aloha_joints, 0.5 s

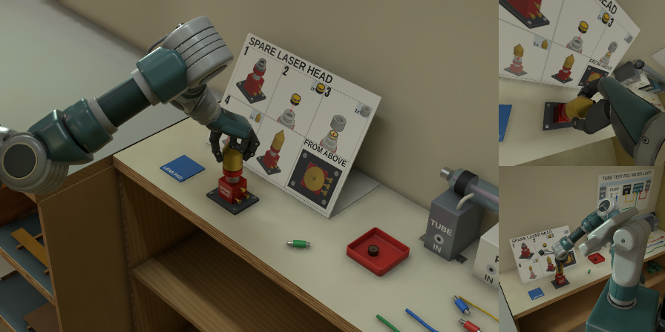R joints -41 133 9 109 68 -56 120, 513 -405 128, 0 0 -100, 50 -87 0, 43, tips 14 18 124, 24 76 125, 5 75 125, -10 43 56, -22 42 51. Torso joints 728. Base. Camera -966 -789 1222, 78 18 -59, 24 -97 1
[-0.720, 2.317, 0.162, 1.897, 1.182, -0.970, 2.086, 0.45, 0.014, 0.018, 0.124, 0.024, 0.076, 0.125, 0.005, 0.075, 0.125, -0.010, 0.043, 0.056, -0.022, 0.042, 0.051, 0.728, 0.000, 0.000, 0.000]

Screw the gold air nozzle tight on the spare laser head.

[-0.525, 2.272, -0.179, 1.871, 1.057, -0.188, 1.272, 0.60, 0.015, 0.011, 0.124, 0.024, 0.082, 0.125, 0.006, 0.083, 0.125, -0.010, 0.041, 0.061, -0.021, 0.040, 0.056, 0.728, 0.000, 0.000, 0.000]
